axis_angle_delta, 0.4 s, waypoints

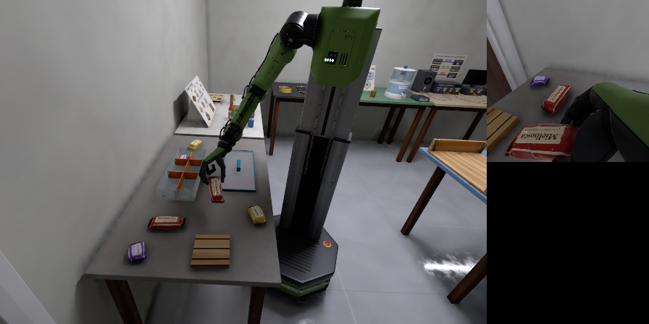R 396 -333 862, 48 41 -77, 62 -78 -3, 44, tips 15 16 124, 24 75 125, 6 75 126, -10 43 56. Base. Camera 1055 78 1433, -78 -34 -53, -43 90 5

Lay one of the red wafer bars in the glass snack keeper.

position: -3.5 -15.4 2.6; rotation: -0.44 0.58 -0.69 15.9; gripper: 3.0; thumb: 0.2 2.0 -0.4; index: -0.1 -1.0 -0.2; middle: 0.0 -1.2 -0.4; ring: 0.0 0.0 0.0
base: 0.0 0.0 0.0
